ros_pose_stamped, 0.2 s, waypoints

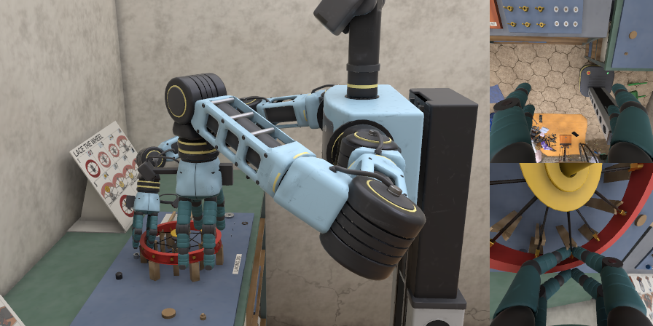R 576 -134 88, 7 37 -93, -37 87 32, 0, tips 18 -8 130, 19 8 130, -19 6 129, -19 -6 129. L 331 341 334, 0 0 -100, 0 -100 0, 112, tips 19 66 131, 19 -66 131, -19 -66 131, -19 66 131. Base. Camera 202 1058 683, 8 -95 -30, -100 -8 -2
right_pose: {position: {x: 0.5756, y: -0.1338, z: 0.0882}, orientation: {x: -0.180, y: 0.965, z: 0.180, w: 0.070}}
right_gripper: {position: 0.0000}
right_thumb: {thumb_x: 0.0182, thumb_y: -0.0077, thumb_z: 0.1296}
right_index: {index_x: 0.0186, index_y: 0.0082, index_z: 0.1303}
right_middle: {middle_x: -0.0186, middle_y: 0.0057, middle_z: 0.1292}
right_ring: {ring_x: -0.0186, ring_y: -0.0059, ring_z: 0.1291}
left_pose: {position: {x: 0.3311, y: 0.3408, z: 0.3338}, orientation: {x: -1.000, y: 0.000, z: 0.001, w: 0.000}}
left_gripper: {position: 0.1117}
left_thumb: {thumb_x: 0.0186, thumb_y: 0.0661, thumb_z: 0.1310}
left_index: {index_x: 0.0186, index_y: -0.0661, index_z: 0.1310}
left_middle: {middle_x: -0.0186, middle_y: -0.0661, middle_z: 0.1310}
left_ring: {ring_x: -0.0186, ring_y: 0.0661, ring_z: 0.1310}
base: {forward: 0.0000, left: 0.0000, turn_left: 0.000}

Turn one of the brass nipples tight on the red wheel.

right_pose: {position: {x: 0.5732, y: -0.1304, z: 0.0894}, orientation: {x: -0.253, y: 0.960, z: 0.029, w: 0.117}}
right_thumb: {thumb_x: 0.0182, thumb_y: -0.0022, thumb_z: 0.1281}
right_index: {index_x: 0.0186, index_y: -0.0037, index_z: 0.1253}
right_middle: {middle_x: -0.0186, middle_y: -0.0028, middle_z: 0.1253}
right_ring: {ring_x: -0.0186, ring_y: 0.0021, ring_z: 0.1252}
left_pose: {position: {x: 0.3313, y: 0.3406, z: 0.3339}, orientation: {x: -1.000, y: 0.000, z: 0.001, w: 0.000}}
